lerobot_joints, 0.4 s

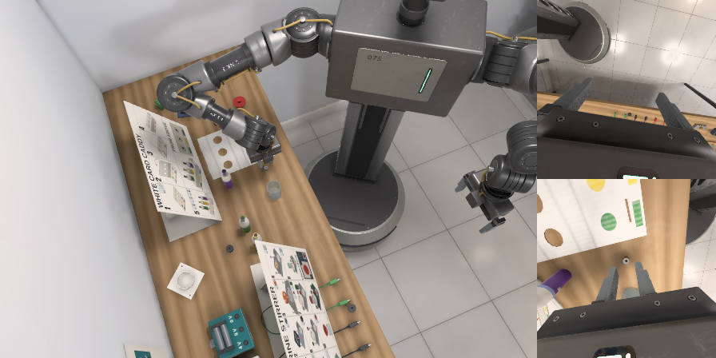R joints 78 58 -125 138 -61 -37 126, 260 -347 57, 0 0 -100, -59 81 0, 30. L joints 132 37 -124 134 -63 19 125, 400 260 327, 0 0 -100, 83 55 0, 110. Torso joints 855. Base. Camera 872 -99 1338, -39 -16 -91, -25 97 -6
{"right_j1.pos": 77.6, "right_j2.pos": 58.1, "right_j3.pos": -124.6, "right_j4.pos": 138.2, "right_j5.pos": -61.2, "right_j6.pos": -37.0, "right_j7.pos": 126.2, "right_grip.pos": 27, "left_j1.pos": 131.8, "left_j2.pos": 37.1, "left_j3.pos": -124.0, "left_j4.pos": 134.4, "left_j5.pos": -63.1, "left_j6.pos": 18.7, "left_j7.pos": 125.3, "left_grip.pos": 100, "t1.pos": 855.3, "forward.pos": 0.0, "left.pos": 0.0, "turn_left.pos": 0.0}

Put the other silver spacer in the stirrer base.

{"right_j1.pos": 70.9, "right_j2.pos": 57.6, "right_j3.pos": -123.5, "right_j4.pos": 131.8, "right_j5.pos": -55.2, "right_j6.pos": -39.2, "right_j7.pos": 118.4, "right_grip.pos": 27, "left_j1.pos": 131.7, "left_j2.pos": 37.2, "left_j3.pos": -124.1, "left_j4.pos": 134.3, "left_j5.pos": -63.1, "left_j6.pos": 18.7, "left_j7.pos": 125.1, "left_grip.pos": 100, "t1.pos": 855.4, "forward.pos": 0.0, "left.pos": 0.0, "turn_left.pos": 0.0}
